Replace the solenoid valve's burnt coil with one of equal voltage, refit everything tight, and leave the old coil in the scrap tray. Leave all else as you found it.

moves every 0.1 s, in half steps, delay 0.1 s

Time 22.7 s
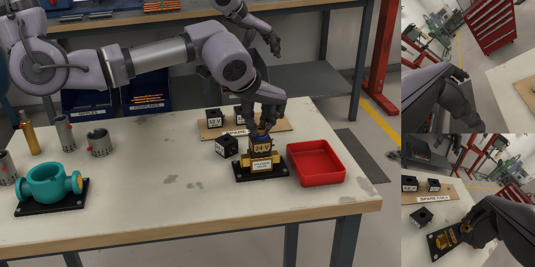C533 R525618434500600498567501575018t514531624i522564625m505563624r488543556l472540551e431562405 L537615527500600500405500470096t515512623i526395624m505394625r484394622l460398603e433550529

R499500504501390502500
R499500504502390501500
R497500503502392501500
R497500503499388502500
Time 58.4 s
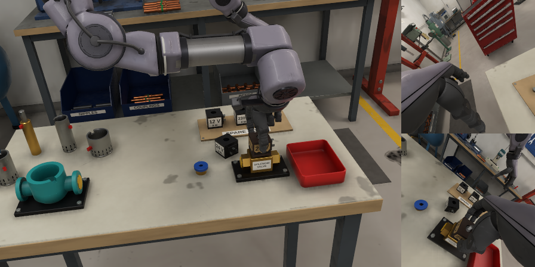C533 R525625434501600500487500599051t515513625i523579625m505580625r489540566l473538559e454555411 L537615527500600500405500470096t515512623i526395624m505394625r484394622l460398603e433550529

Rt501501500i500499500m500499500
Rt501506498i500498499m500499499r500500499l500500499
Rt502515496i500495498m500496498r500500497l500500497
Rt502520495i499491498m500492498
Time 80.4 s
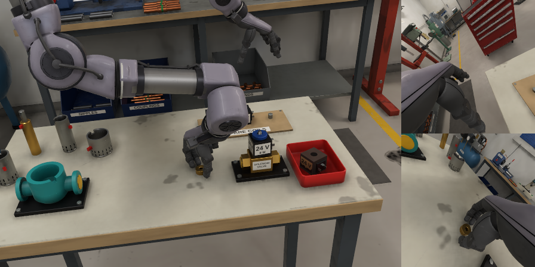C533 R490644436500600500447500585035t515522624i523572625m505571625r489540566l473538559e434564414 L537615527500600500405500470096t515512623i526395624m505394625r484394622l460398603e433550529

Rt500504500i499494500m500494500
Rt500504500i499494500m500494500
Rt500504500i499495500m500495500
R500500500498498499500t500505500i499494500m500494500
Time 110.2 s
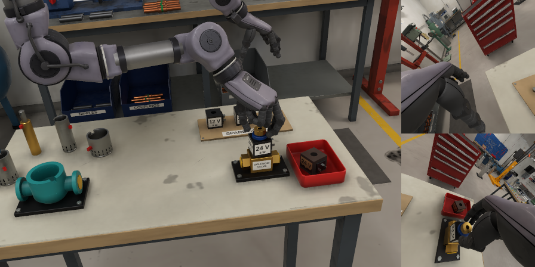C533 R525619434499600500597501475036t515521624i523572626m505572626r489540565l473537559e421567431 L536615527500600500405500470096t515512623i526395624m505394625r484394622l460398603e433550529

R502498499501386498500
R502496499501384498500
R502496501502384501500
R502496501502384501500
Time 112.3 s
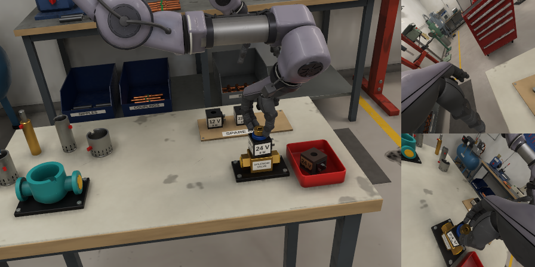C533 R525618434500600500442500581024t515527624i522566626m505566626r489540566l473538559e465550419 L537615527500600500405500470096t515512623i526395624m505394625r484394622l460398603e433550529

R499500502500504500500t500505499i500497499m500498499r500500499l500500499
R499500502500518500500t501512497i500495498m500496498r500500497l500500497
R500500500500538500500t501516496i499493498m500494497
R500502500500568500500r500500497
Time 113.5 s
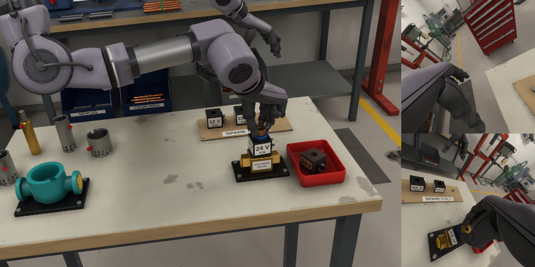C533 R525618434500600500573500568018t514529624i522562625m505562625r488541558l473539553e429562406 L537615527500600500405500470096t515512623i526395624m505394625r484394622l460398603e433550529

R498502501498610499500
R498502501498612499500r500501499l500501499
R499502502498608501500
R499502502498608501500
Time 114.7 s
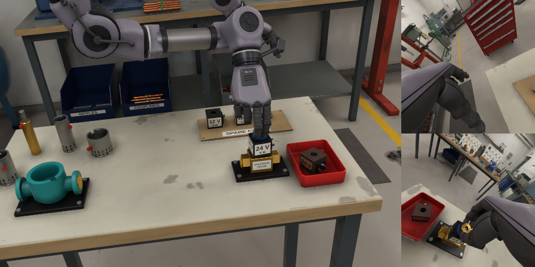C533 R525618434502600501495501400018t515530624i522563625m505561624r488542556l472540551e446560447 L537615527500600500405500470096t515512623i526395624m505394625r484394622l460398603e433550529

R499500502501604504500
R499500502499566504500
R498500501499526502500
hold
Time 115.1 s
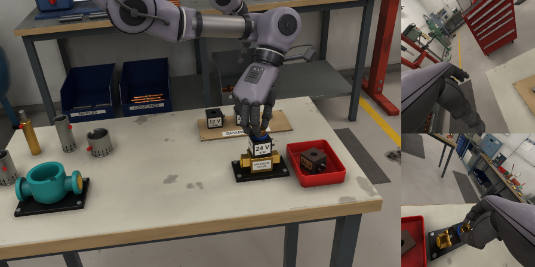C533 R525618434501600499434500425018t515530624i522563625m505561624r488542556l472540551e464550447 L537615527500600500405500470096t515512623i526395624m505394625r484394622l460398603e433550529

R499500502501500502500
hold
hold
Rt501511497i499492498m500496498
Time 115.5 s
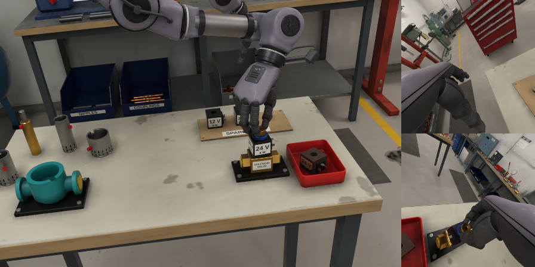C533 R525618434500600500433500426018t516530624i522563625m505561624r488542556l472540551e465549447 L537615527500600500405500470096t515512623i526395624m505394625r484394622l460398603e433550529

Rt500504499i500497499m500499499
R500500500500498500500t500499500i500501500m500501500
R500500500500490500500
R499500502500452500500t500499500i500501500m500501500
R499502502500412500500
R498502501500392500500t500497500i500502500m500503500
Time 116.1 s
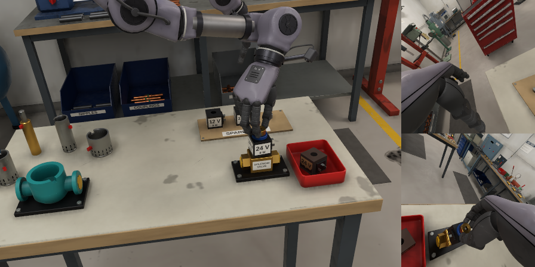C533 R525618434500600500443500418021t516528624i522565626m505563625r488542556l472540551e461551448 L537615527500600500405500470096t515512623i526395624m505394625r484394622l460398603e433550529

R500500500501386498500t500493500i501506499m500509500r500499503l500499502
R500498500499386498500t499494500i501507499m500510500r500499505l500499504
R498500499499384498500i500504500m500506500r500499505l500499504
R498500499498384499500m500501501r500499506l500499505
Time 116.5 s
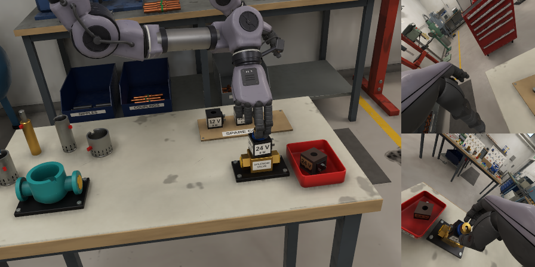C533 R525618434500600501519501402034t516523624i523571625m505571625r488542559l472539553e440562446 L537615527500600500405500470096t515512623i526395624m505394625r484394622l460398603e433550529

R501500498499384498500r500499505l500499504
R501498498501384498500l500499504
R499498498501386498500
R501498498501386498500r500500501
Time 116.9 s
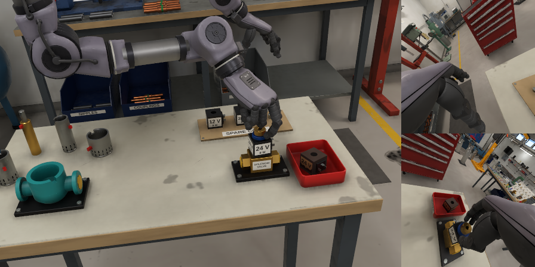C533 R525619434499600500585500447036t515521624i523572625m505572626r489540565l473538558e423567435 L536615527500600500405500470096t515512623i526395624m505394625r484394622l460398603e433550529

R500500500502388501500
R502500501502386501500
R502498499502386499500
R502498499502386501500
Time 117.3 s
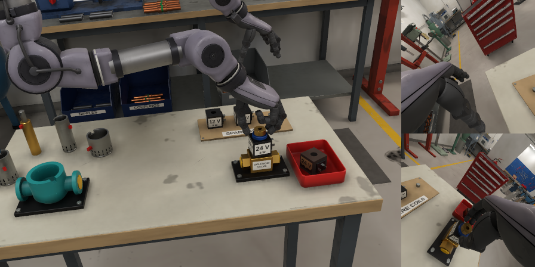C533 R525619434500600499597501526036t515521624i523572625m505572626r489540566l473538559e422566416 L536615527500600500405500470096t515512623i526395624m505394625r484394622l460398603e433550529

R502496499502384501500
R502496501502388501500
R500498500501386502500
R502498501501386502500
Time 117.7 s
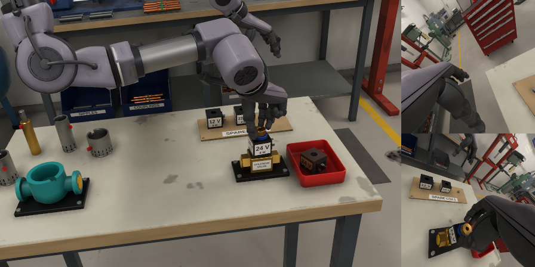C533 R525619434501600498547501588036t515521624i523572625m505572626r489540566l473538559e436560403 L537615527500600500405500470096t515512623i526395624m505394625r484394622l460398603e433550529

R502496501501386502500
R502496501501386502500
R500496500501392504500
R499496502501432504500
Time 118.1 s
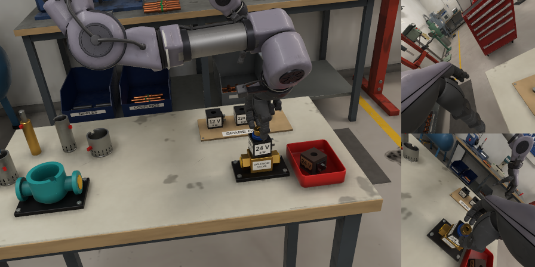C533 R525619434502600499467501594036t515521624i523572625m505572626r489540566l473538559e457554413 L537615527500600500405500470096t515512623i526395624m505394625r484394622l460398603e433550529

hold
hold
R500498500
hold
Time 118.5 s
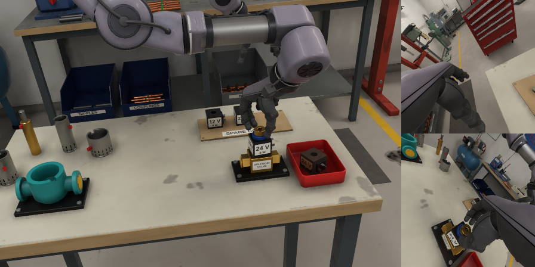C533 R525618434500600500441500580036t515521624i523572625m505572626r489540566l473538559e465550419 L536615527500600500405500470096t515512623i526395624m505394625r484394622l460398603e433550529

hold
Rt500502501i500497500m500496500
Rt500506501i499493500m500492500
R500500500500502500500t500509500i499490500m500490500
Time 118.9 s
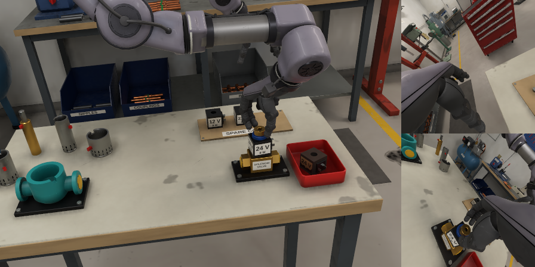C533 R525618434500600500441500581033t515522624i523570625m505570626r489540566l473538559e466550420 L537615527500600500405500470096t515512623i526395624m505394625r484394622l460398603e433550529

Rt500511500i500495500m500494500
R500500500500502500500t500501500i500495500m500495500
R499500502500504500500t501505498i500498499m500497498
R499502502500518500500t502516494i499492497m500492496r500500498l500500498
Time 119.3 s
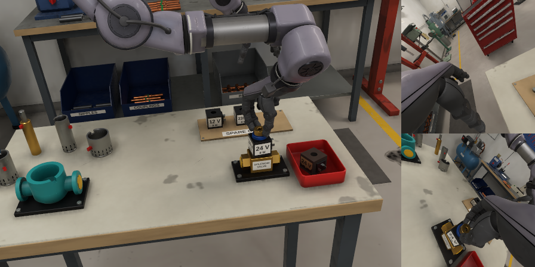C533 R525618434500600500442500581021t515527625i522563626m505562626r489540566l473538559e465550419 L537615527500600500405500470096t515512623i526395624m505394625r484394622l460398603e433550529

R500502500500538500500t503527490i499489496m500489494r500500497
R500500500500566500500t503529489i499488496m500488494l500500497
R500500500501588498500r500500497
R498500499501600498500t503527490i499488496m500487495r500500497l500500498
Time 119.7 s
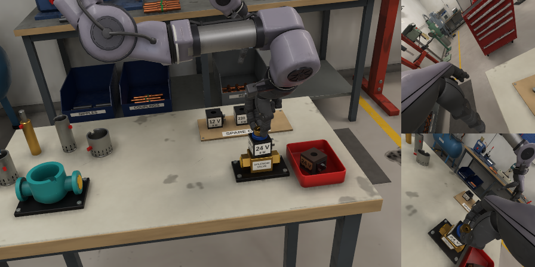C533 R525618434500600499474501596017t515529624i522561625m505561625r489540563l473538557e459553413 L537615527500600500405500470096t515512623i526395624m505394625r484394622l460398603e433550529

R500500500502602499500l500500498
R500500500502604499500m500487494r500500497l500500498
R498500499501602498500
R499500502501602498500r500501497l500501498
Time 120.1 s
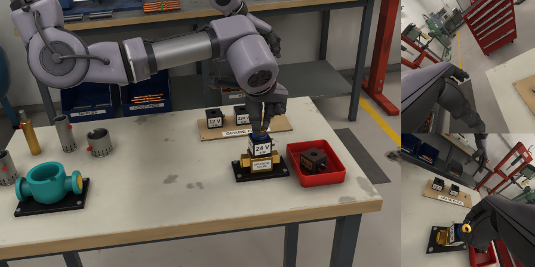C533 R525618434500600500545500589017t514530624i522561625m505562625r489540559l473538554e440559403 L537615527500600500405500470096t515512623i526395624m505394625r484394622l460398603e433550529

R500500500500602500500
R498500499500600500500
R498500499498602499500m500486493r500501499l500501498
R498500499498602499500
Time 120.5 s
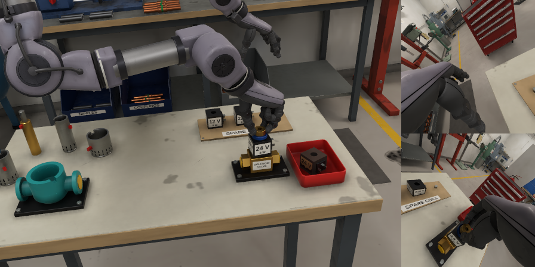C533 R525618434500600501593500537017t514530624i522562625m505562625r488541557l473539553e425565410 L537615527500600500405500470096t515512623i526395624m505394625r484394622l460398603e433550529

R498502501498604499500
R498502501496602499500
R498500501496600501500
R498500501498602501500
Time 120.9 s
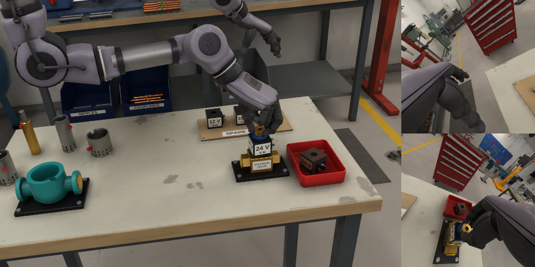C533 R525618434501600501594499465017t514531624i522562625m505563625r488542557l472540551e421567428 L537615527500600500405500470096t515512623i526395624m505394625r484394622l460398603e433550529

R498500499498600501500
R498500501498584501500
R498500501498568501500
R498500501499556502500
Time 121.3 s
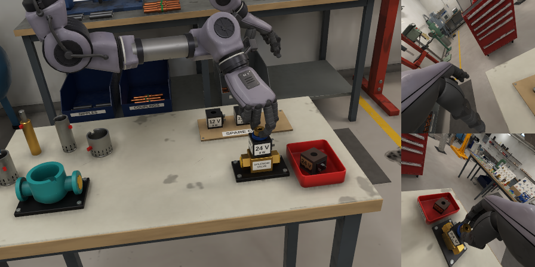C533 R525618434502600500553500415017t514531624i522562625m505563625r488542557l472540551e429566441 L537615527500600500405500470096t515512623i526395624m505394625r484394622l460398603e433550529

R498500501499554504500
R498500501499554504500
R498500501499552502500
R496500501499554502500t506525490i499486495m500484493r500501499l500501500
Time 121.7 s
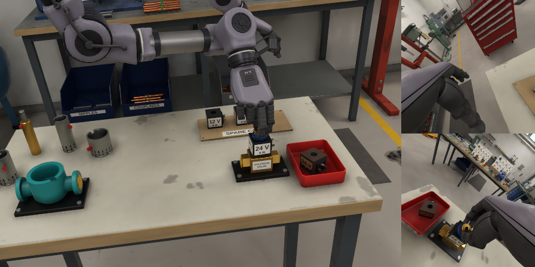C533 R526618434501600500518500402017t513531624i522562625m505563625r488542557l472540551e439563445 L537615527500600500405500470096t515512623i526395624m505394625r484394622l460398603e433550529

R496500501499550502500
R496500501499532504500t508525491
hold
R495500503501504502500
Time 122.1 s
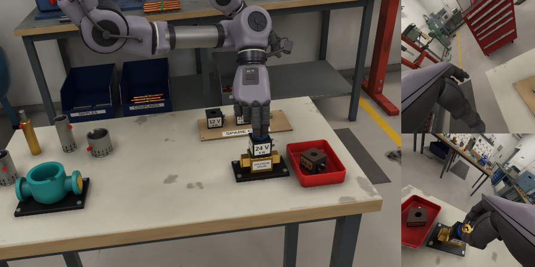C533 R526618434501600499490499401017t512530624i522561625m505563625r488543556l472540551e447559447 L537615527500600500405500470096t515512623i526395624m505394625r484394622l460398603e433550529

hold
hold
R499500502500500500500t509526490i499487495
hold
hold
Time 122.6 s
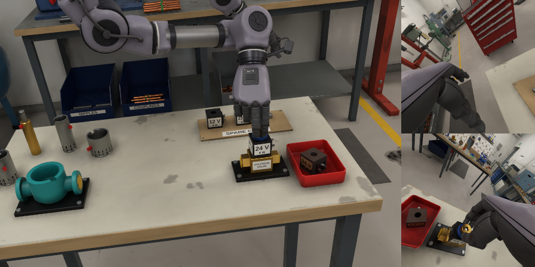C533 R526618434502600500489500401017t512530624i522561625m505562625r488543556l472540551e448559447 L537615527500600500405500470096t515512623i526395624m505394625r484394622l460398603e433550529

hold
R500500500500500500500
hold
hold
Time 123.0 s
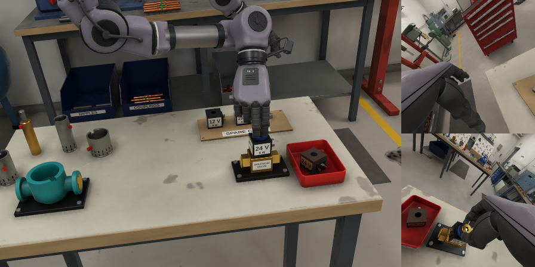C533 R526618434502600500490500401017t513530624i522561625m505562625r488543556l472540551e448559447 L537615527500600500405500470096t515512623i526395624m505394625r484394622l460398603e433550529

hold
Rt509525491i499488496m500486494
R498500501499502502500t504512496i499494498m500493497
R497500503499502504500t499500500i500501500m500499500
R495500503t499500500m500501500
R495500503t500499500
Ri500500499m500500499
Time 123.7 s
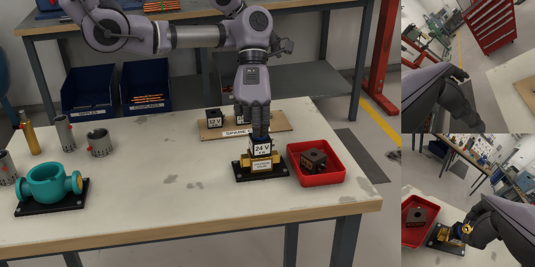C533 R526618434501600499489499401020t512528624i522563625m505564626r488543556l472540551e448559447 L537615527500600500405500470096t515512623i526395624m505394625r484394622l460398603e433550529

R498498501t500499500i500500499m500501500
R498476501t500495500i500504500m500505500r500499501l500500501
R498452499t501492500i501509500m500508500r500498505l500499504
R493436490500492500500t502490500i501512500m500511500r500497506l500499504
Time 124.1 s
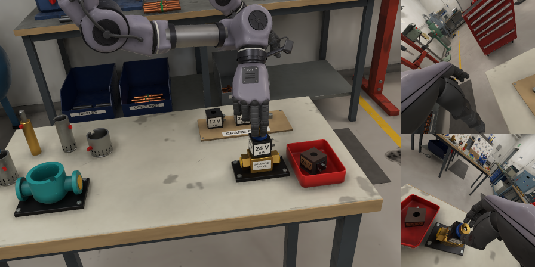C533 R525617434500600499489499401024t513527624i522566625m505566625r488543556l472540551e448559447 L536615527500600500405500470096t515512623i526395624m505394625r484394622l460398603e433550529

R484436475500482500500t502490500i501512500m500511500r500498507l500499504
R474442459499472502500t501490500i501511500m500511500r500499505l500499504
R470454452499466502500t500489500i501510500m500511500r500500504
R469462450500462500500t500489500i501511500m500511500l500499503
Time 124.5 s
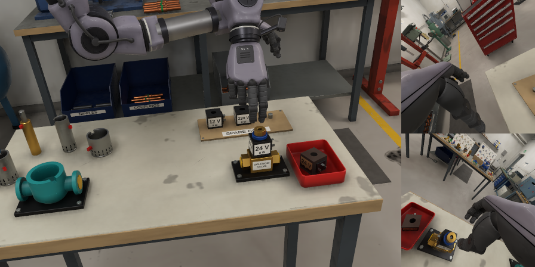C533 R522603430500600500501500400050t515515624i524580625m505579625r489540564l473539557e441562444 L537615527500600500405500470096t515512623i526395624m505394625r484394622l460398603e433550529

R469462450500462500500t500490500i501509500m500510500
R474470459500470500500m500506500l500499501
R483478472500480500500
R490488485
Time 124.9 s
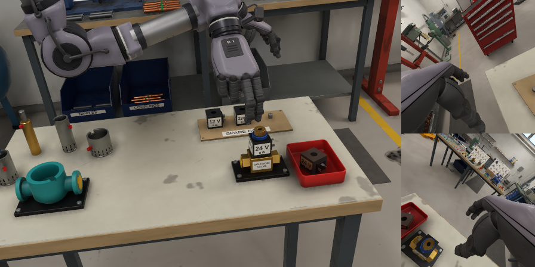C533 R516596420500600500526500403075t515502624i525592625m505592625r489540566l473538559e430566434 L536615527500600500405500470096t515512623i526395624m505394625r484394622l460398603e433550529

hold
hold
hold
hold
R500500500500498500500
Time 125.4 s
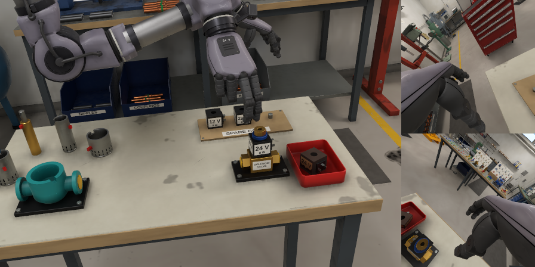C533 R514594418500600500530500405076t515501624i525592625m505592625r489540566l473538559e428566431 L537615527500600500405500470096t515512623i526395624m505394625r484394622l460398603e433550529

hold
hold
hold
hold
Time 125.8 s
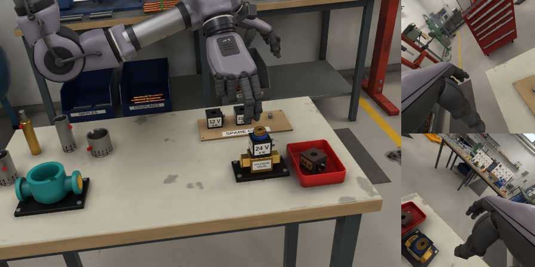C533 R514594418500600500531500405076t515501624i525592625m505592625r489540566l473538559e428566431 L537615527500600500405500470096t515512623i526395624m505394625r484394622l460398603e433550529

hold
hold
hold
hold
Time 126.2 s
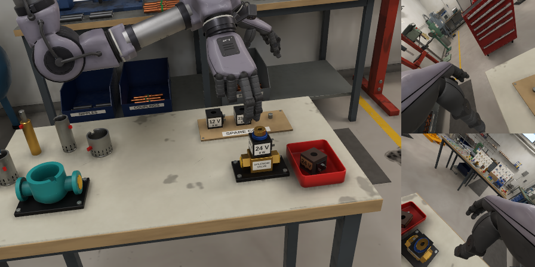C533 R514594418500600500531500405076t515501624i525592625m505592625r489540566l473538559e428566431 L537615527500600500405500470096t515512623i526395624m505394625r484394622l460398603e433550529

hold
hold
hold
hold
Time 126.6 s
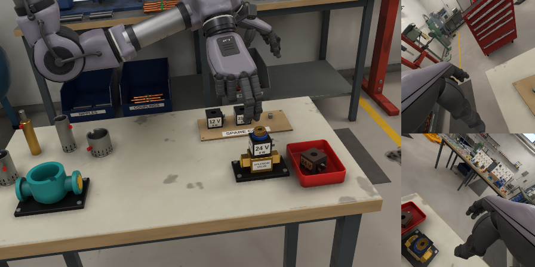C533 R514594418500600500531500405076t515501624i525592625m505592625r489540566l473538559e428566431 L537615527500600500405500470096t515512623i526395624m505394625r484394622l460398603e433550529

done
